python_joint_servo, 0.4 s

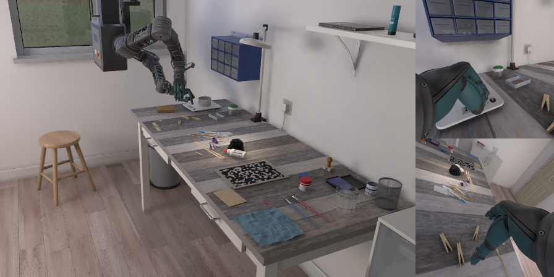R joints -33 122 10 135 -95 90 1, 318 -409 149, 9 -5 -99, -50 -87 0, 96, tips 15 -12 123, 21 106 124, 4 106 125, -13 107 122. L joints 60 -4 -108 87 -15 -66 131, 437 -267 55, 34 -58 -74, -90 3 -43, 0, tips 21 -44 80, 17 -48 125, 6 -43 74, -10 -40 66. Torso joints 377. Base. Camera -490 -2462 772, 40 84 -37, 91 -42 2
right.servo_j([-0.573, 2.129, 0.180, 2.362, -1.654, 1.570, 0.023])
right.gripper.move(0.096)
right.move_thumb(0.015, -0.012, 0.123)
right.move_index(0.021, 0.106, 0.124)
right.move_middle(0.004, 0.106, 0.125)
right.move_ring(-0.013, 0.107, 0.122)
left.servo_j([1.049, -0.072, -1.883, 1.521, -0.261, -1.153, 2.289])
left.gripper.move(0.000)
left.move_thumb(0.021, -0.044, 0.080)
left.move_index(0.017, -0.048, 0.125)
left.move_middle(0.006, -0.043, 0.074)
left.move_ring(-0.010, -0.040, 0.066)
torso.move(0.377)
base.move(0.000, 0.000, 0.000)

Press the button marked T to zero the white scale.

right.servo_j([-0.575, 2.129, 0.181, 2.361, -1.654, 1.569, 0.023])
left.servo_j([0.899, -0.125, -1.789, 1.334, -0.380, -1.034, 2.230])
left.move_index(0.018, -0.048, 0.125)
left.move_middle(0.006, -0.044, 0.075)
